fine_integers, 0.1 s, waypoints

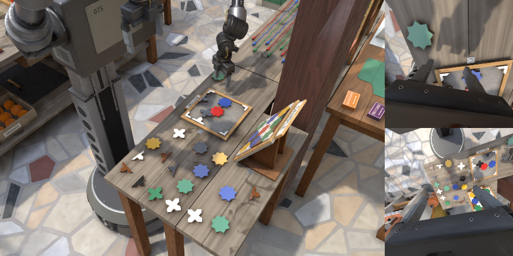R 313 -46 1332, 0 0 -100, 0 100 0, 110. L 296 414 868, 0 0 -100, 95 -30 0, 72. Base. Camera 944 -603 1879, -42 51 -75, 78 63 0
31258,-4557,133229,-1,-31406,4,11000,29608,41415,86810,-25343,-18531,-23,7236,0,0,0

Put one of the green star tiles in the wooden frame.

31312,-4587,133211,0,-31409,2,11000,25891,45041,86403,-25463,-18467,42,7236,0,2,-1
